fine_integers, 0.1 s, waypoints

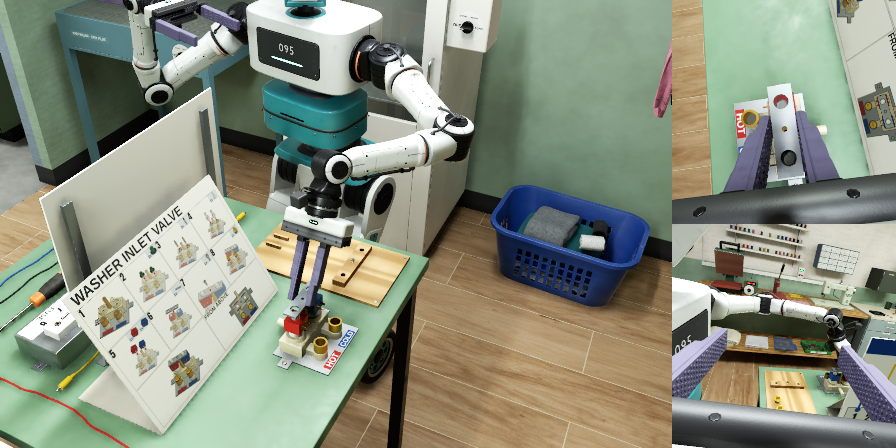R 306 -82 429, -2 99 -12, 100 3 3, 128. L 614 429 108, 48 9 -87, 18 -98 0, 28. Base. Camera 1347 1070 992, -64 -49 -59, -61 79 0
30619,-8183,42925,-12591,-13349,-11572,12800,61401,42943,10795,-29827,-2754,-7727,2754,0,0,0

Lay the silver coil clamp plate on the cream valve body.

30610,-8188,42932,-12577,-13344,-11566,12800,61326,42875,10607,-29906,-2773,-7622,1961,20,-7,-7
